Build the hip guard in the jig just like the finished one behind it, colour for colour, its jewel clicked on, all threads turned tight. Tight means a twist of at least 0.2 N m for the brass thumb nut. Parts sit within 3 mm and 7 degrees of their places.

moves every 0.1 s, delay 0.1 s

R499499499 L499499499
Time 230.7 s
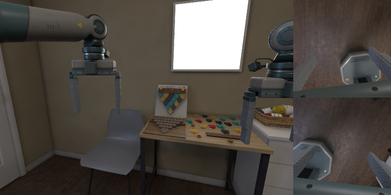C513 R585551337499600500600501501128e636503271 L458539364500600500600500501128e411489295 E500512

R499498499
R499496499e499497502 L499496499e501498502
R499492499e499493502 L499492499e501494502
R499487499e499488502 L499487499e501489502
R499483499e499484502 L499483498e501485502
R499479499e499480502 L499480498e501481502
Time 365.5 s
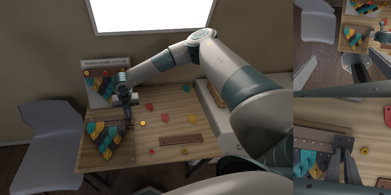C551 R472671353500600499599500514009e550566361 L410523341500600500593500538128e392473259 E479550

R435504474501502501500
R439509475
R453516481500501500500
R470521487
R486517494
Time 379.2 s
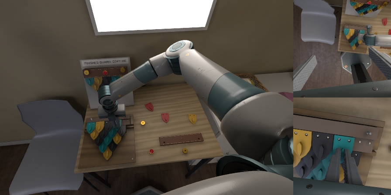C551 R458681344500600500599500512009e533575357 L410523341500600500593500538128e392473259 E479550

hold
hold
R503494500
R508485500
R523481503
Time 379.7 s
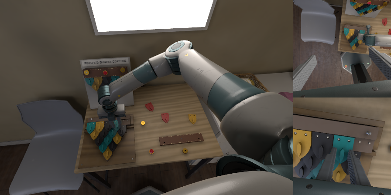C551 R458681344501600500599499512028e533575357 L410523341500600500593500538128e392473259 E479550

R544485505500502501500
R561492508500503501500e556487509
R571499509500503500500
R573501509500503500500
R573503509500503500500
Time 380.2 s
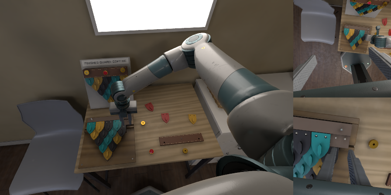C551 R475676347500600500600500509028e550569360 L410523341500600500593500538128e392473259 E479550

R573503509500503500500
R573504509500503499500
R573504509500503499500e566494488
R573504508499503499500e564492485
R574504508499504499500e562491482
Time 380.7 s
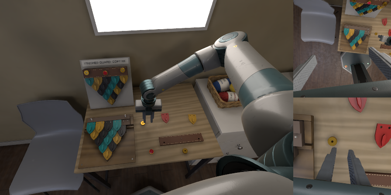C551 R505678351500600500600500505028e578567358 L410523341500600500593500538128e392473259 E479550

R573503508e562492478
R573503508500503500500e559492475
R572503509500503500500e559494471
R572504509500504500500e561500465
R573504509e558502462
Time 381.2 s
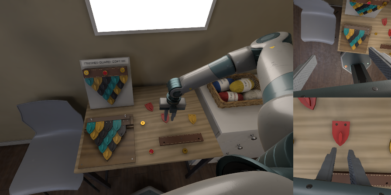C551 R536680356500600500600500501028e605563349 L410523341500600500593500538128e392473259 E479550

R573505509500503499500e553499462
R572507509501504499500e544497465
R563510507e533496472
R548515505e521500481
R529514503
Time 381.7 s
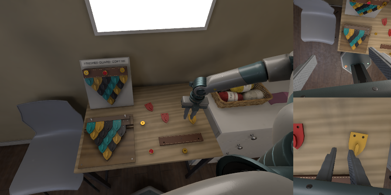C551 R565683360500600500600500495028e627563334 L410523341500600500593500538128e391473259 E479550

R514510501
hold
hold
R500499499
hold
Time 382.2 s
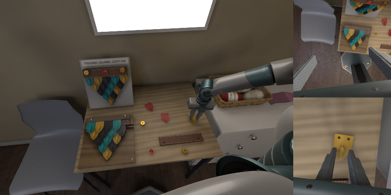C551 R573687361500600500600500495028e630563331 L410523342500600500593500538128e391473259 E479550

hold
hold
hold
R498498499
hold
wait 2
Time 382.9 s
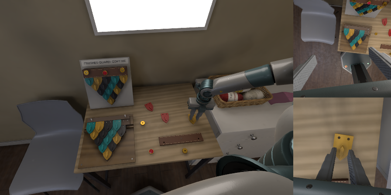C551 R573687361500600500600500495028e629563331 L410523342500600500593500538128e391473259 E479550

R499506499500501500500
R499511499500502500500
R500512499
R500507499
R500503499
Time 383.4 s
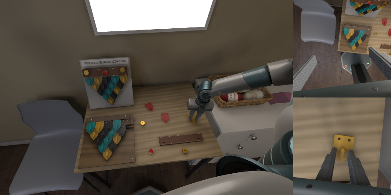C551 R573690362500600500600500493028e628565332 L410523342500600500593500538128e391473259 E479550

hold
hold
R499498499500500500472
hold
hold
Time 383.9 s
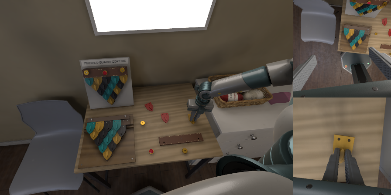C551 R573691362500600500600500493009e628565332 L410523341500600500593500538128e391473259 E479550

hold
R499497499
R497489498
R492479497
R476474495500499500500
R459474493500498500500
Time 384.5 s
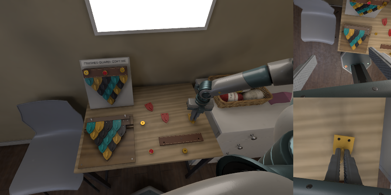C551 R572688361500600500600500493009e629564332 L410523341500600500593500538128e391473259 E479550

R444480492500497500500
R437486490500496500500e461502532
R433491489500496500500
R433493489500496500500
R433493489500497500500
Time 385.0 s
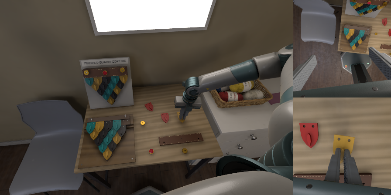C551 R551680358500600500600500497009e618564341 L410523342500600500593500538128e391473260 E479550

R433493489500497501500
R433494489500497501500e442507528
R433494489500496501500
R433494489500496500500
R433494489500496500500
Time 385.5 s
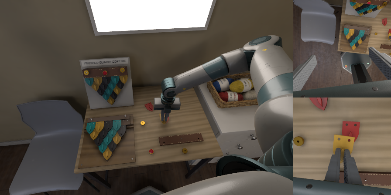C551 R523678354500600500600500502009e596567353 L410523341500600500593500538128e392473259 E479550

R433494488500497500500
R434494489500497501500
R433493489501497501500e435503511
R434494489501496501500e434502508
R434495489501496500500e434505504
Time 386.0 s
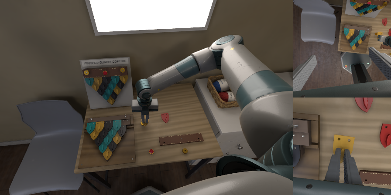C551 R496676350500600500600500507009e571570359 L410523341500600500593500538128e392473259 E479550

R437498489500496500500e438508500
R449504491
R465509494
R482508497
R492504498
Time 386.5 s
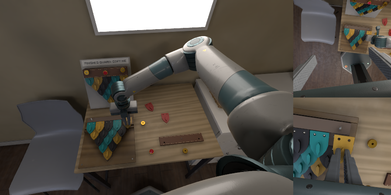C551 R472677346501600500599499511009e548573359 L410523341500600500593500538128e392473259 E479550

hold
hold
hold
hold
hold
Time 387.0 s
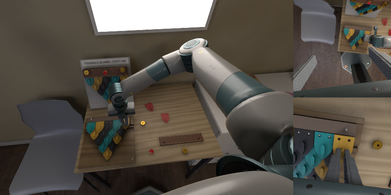C551 R470678345500600500599500511009e545574359 L410523341500600500593500538128e392473259 E479550

hold
R502499499
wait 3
R501499500
hold
hold
R501501499
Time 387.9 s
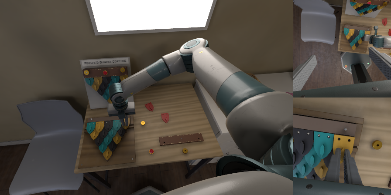C551 R470678346500600500599500512009e546574359 L410523341500600500593500538128e392473259 E479550

R501504499
R501507499
R500508499
R500506499
hold
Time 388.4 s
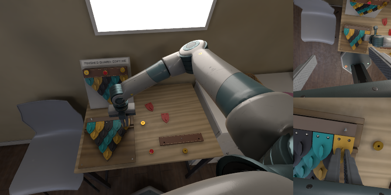C551 R470680346500600500599500511009e546575359 L410523341500600500593500538128e392473259 E479550

hold
hold
R501500499500500500519
hold
hold
hold
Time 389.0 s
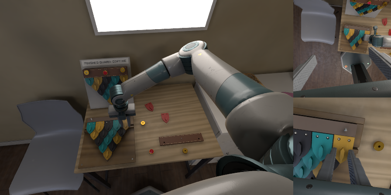C551 R471681346500600500599500511028e545576359 L410523341500600500593500538128e392473259 E479550

R503494498
R508485497
R517481495500495500503
R527485493500488500500
R536493491500479500508
R541499490500471500500
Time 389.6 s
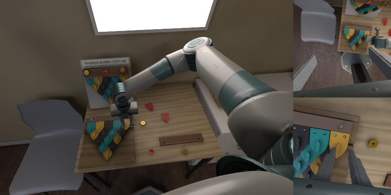C551 R475677344500600500599500516031e550572360 L410523341500600500593500538128e392473259 E479550

R547502489500466500504
R552503487500464499500
R557504485499464499505e540489498
R559504485499464499500e542486497
R560505485499464500505e545489494
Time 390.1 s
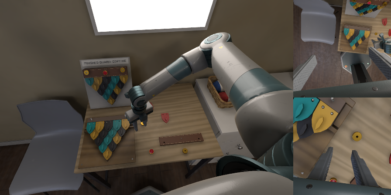C551 R494677340500600501581500559045e566569360 L410523341500600500593500538128e392473259 E479550

R560505484500463500500e553500489
R560505484500463500504e557504485
R560505484500463499500e560508481
R557505486500464499505e553502481
R552505487500464499500e543497483
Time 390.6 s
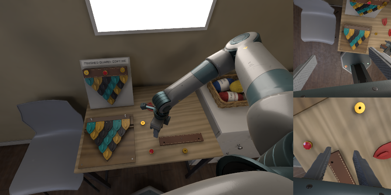C551 R519680335499600500540500592054e588567356 L410523341500600500593500538128e392473259 E479550

R545505488500465499503
R540505489500468499500
R536508490500475500500
R532512491500485500500
R524513493
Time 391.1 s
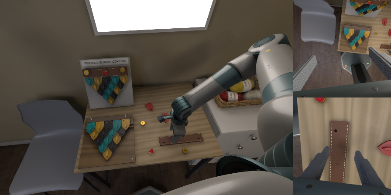C551 R538682330500600500493500600062e604565349 L410523342500600500593500538128e392473259 E479550

hold
hold
R501500499
hold
hold
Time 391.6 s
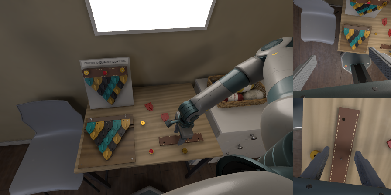C551 R544686329500600500487500599062e609566347 L410523342500600500593500538128e391473260 E479550

hold
hold
R499499499
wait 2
R498507499
R498514499500501500500
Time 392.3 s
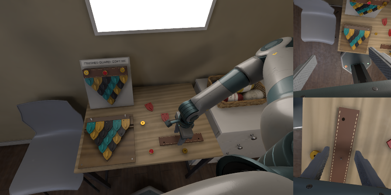C551 R544686329500600500487500599062e609566347 L410523342500600500593500538128e392473260 E479550

R499517499
R499514499
hold
R499503499500500500460
R500500499500500500460
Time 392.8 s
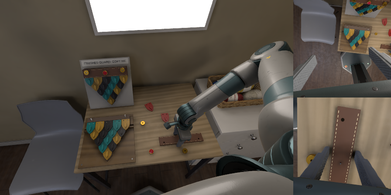C551 R544692329500600500488500599062e607570347 L410523342500600500593500538128e392473259 E479550

R500500499500500500460
R500499499500500500490
R500498499500500500490
R500488499500500500490
R497477500500501500500
R486467502500505500500
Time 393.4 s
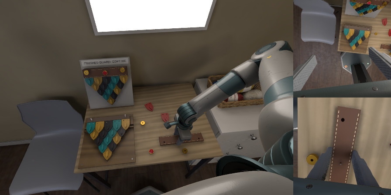C551 R544690329500600500488500599047e607570347 L410523342500600500593500538128e392473259 E479550

R474465506501512500500
R466471508500526499500
R463480510500539499500e474502513
R458487511500548500500e470509513
R452491512501552500500e465514514
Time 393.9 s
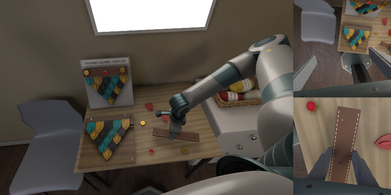C551 R533679332500600500520500598047e603566350 L410523342500600500593500538128e392473260 E479550

R447492513501553501500e461515514
R445492514500554501500
R444492515500554501500
R443492515500554501500
R443492515501554500500
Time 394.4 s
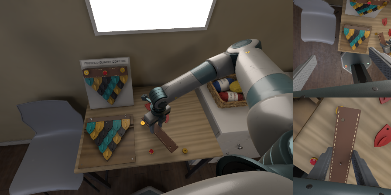C551 R511676338500600500583500556047e587572355 L410523341500600500593500538128e392473259 E479550

R443492514501554500500
R443492514501554500500e452513506
R444492514501553501500
R444492515501553501500
R444492515501554501500
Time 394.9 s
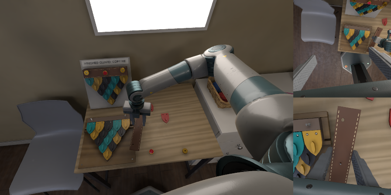C551 R488673345501600500598499482047e568578358 L410523341500600500593500538128e392473259 E479550

R443492515501554501500
R445492515500554501500
R448493514501554501500
R453494513501553501500
R458496510501549500500e460508493
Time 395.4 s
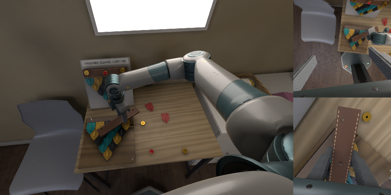C551 R465671351500600500557499418047e549584357 L410523341500600500593500538128e392473259 E479550

R463499509501543501500e463507493
R469505508501530501500
R476510507
R485509504
hold
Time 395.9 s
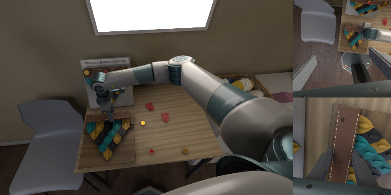C551 R451672355500600500512500401047e535587354 L410523341500600500593500538128e392473259 E479550

R499501500
hold
hold
hold
hold
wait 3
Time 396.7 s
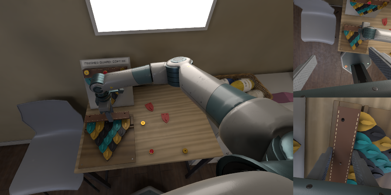C551 R450673355500600500512500401047e533588353 L410523341500600500593500538128e392473259 E479550

R502501499499500500500
R502504499
R502505499
R502506499
R501508500
R501512500
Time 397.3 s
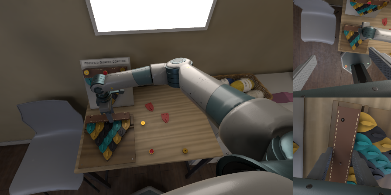C551 R450676355500600499512499401047e533589353 L410523341500600500593500538128e392473259 E479550

R501513499
R501512499
R501508499
hold
hold
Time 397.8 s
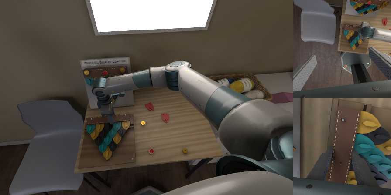C551 R450681355500600499512499401047e532592351 L410523341500600500593500538128e392473259 E479550

hold
R501500499500500499513
hold
hold
hold
R501493499
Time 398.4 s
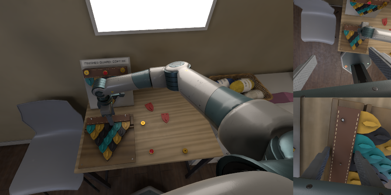C551 R450681355501600500512499401060e532592351 L410523341500600500593500538128e392473259 E479550

R502483499
R509476499500498501500
R521475499500494500500
R531481498500487500496
R535488498500478500500
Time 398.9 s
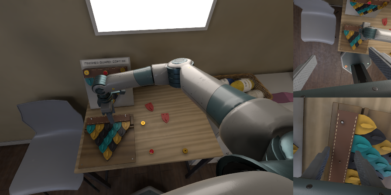C551 R452675355500600500514500401060e535589353 L410523341500600500593500538128e392473259 E479550

R537494498499472500497
R539497498499469500500
R543499498500468500497
R546500497500467500500
R546501497500467500497
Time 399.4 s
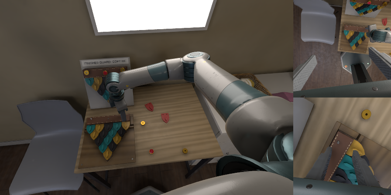C551 R468672355500600500549500413050e550584357 L410523341500600500593500538128e392473259 E479550

R544503497500467499500
R539504497500468499497
R532506498499468499500
R530512498499473500500
R532524498499481500500
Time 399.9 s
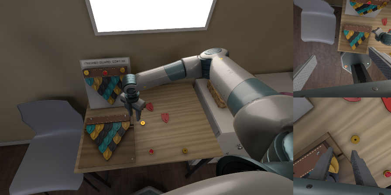C551 R485674354500600500584500445044e566581357 L410523341500600500593500538128e392473259 E479550

R530532497500490500500
R521533498
R511526498
hold
hold
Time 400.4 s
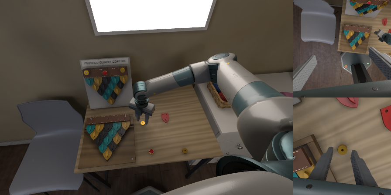C551 R495685354500600500592500461044e573585355 L410523341500600500593500538128e392473259 E479550

hold
hold
hold
R500506499
R500512500
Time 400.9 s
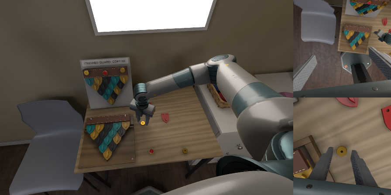C551 R495686354500600500592500461044e573586355 L410523341500600500593500538128e392473259 E479550

R500515500
R500512500
R500507499
R500502499500500500460
R500500499500500500460
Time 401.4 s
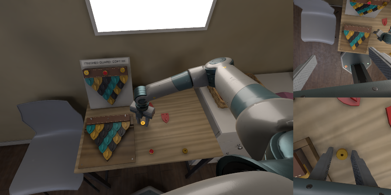C551 R495691354500600500592500460044e572589354 L410523341500600500593500538128e392473259 E479550

R500499499500500500464
hold
R500497499
R500487499
R497473499e499484506
R487458499
R477450499500499500500
